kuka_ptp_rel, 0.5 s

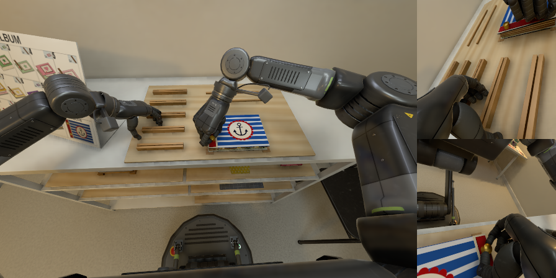R joints 100 29 -89 96 126 -79 -71, 397 -31 894, 0 -1 -100, -72 70 0, 4, tips 18 33 106, 18 60 108, 7 44 67, -9 40 59, -21 40 54. L joints 76 62 -61 120 78 -66 11, 460 187 883, 1 0 -100, -70 71 -1, 69, tips 15 -5 124, 21 -89 125, 5 -89 125, -13 -89 122, -27 -92 108. Torso joints 197. Base. Head -3 47. Camera 140 -4 1270, 57 -4 -82, -5 -100 1

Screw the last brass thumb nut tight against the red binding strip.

R: PTP_REL {A1 10.36, A2 11.14, A3 -11.71, A4 20.44, A5 -23.01, A6 29.09, A7 57.62}
R: GRIP(0.0)
R: SET_index({index_x -0.2, index_y -1.3, index_z -0.4})
R: SET_middle({middle_x 0.0, middle_y 0.6, middle_z -4.0})
R: SET_ring({ring_x -0.8, ring_y 1.3, ring_z -2.3})
R: SET_little({little_x -0.4, little_y 1.2, little_z -2.1})
L: GRIP(68.8)
